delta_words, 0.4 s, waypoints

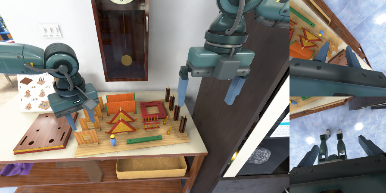R 148 196 272, 0 100 0, 100 0 5, 110. L -195 311 313, -7 99 11, -81 1 -59, 46. Base. Head -3 34. Camera 650, 0 57 82, 100 0 0

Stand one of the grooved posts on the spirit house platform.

R right 0 tipaway 0 L down 1 B541513393
